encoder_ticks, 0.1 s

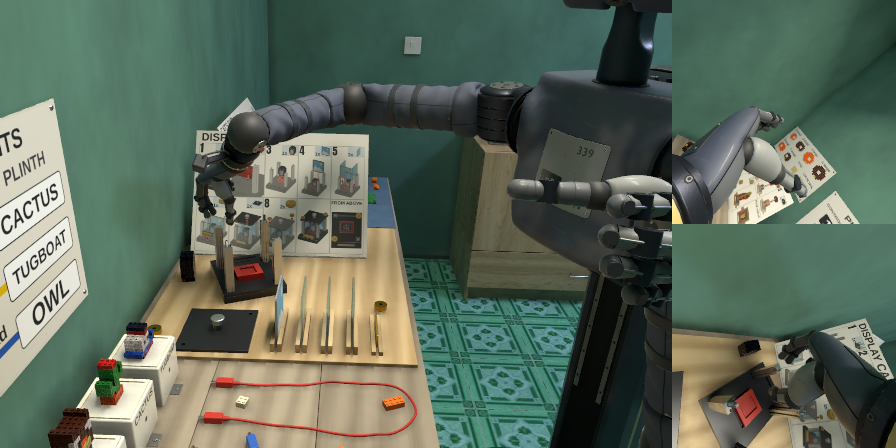R joints 84 55 -86 87 48 -98 89, 588 -436 169, -11 -9 -99, 48 -88 2, 45, tips 15 17 125, 23 77 125, 6 77 125, -10 40 66, -22 39 59. L joints 25 19 16 140 0 -65 95, 516 363 481, 95 -28 14, -25 -95 -22, 96, tips 15 12 123, 21 -106 124, 4 -106 125, -13 -107 122, -28 -104 102. Torso joints 692. Base. Camera 792 610 608, -37 -84 -40, -92 40 3
2998,2673,1072,3042,2598,936,3057,45,15,17,125,23,77,125,6,77,125,-10,40,66,-22,39,59,2334,2267,2231,3637,2044,1306,3130,96,15,12,123,21,-106,124,4,-106,125,-13,-107,122,-28,-104,102,692,0,0,2048

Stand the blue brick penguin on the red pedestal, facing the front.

3009,2675,1053,3018,2595,999,2946,45,15,17,125,23,77,125,6,77,125,-10,40,66,-21,39,59,2330,2266,2232,3638,2044,1309,3130,96,15,12,123,21,-106,124,4,-106,125,-13,-107,122,-28,-104,102,693,0,0,2048
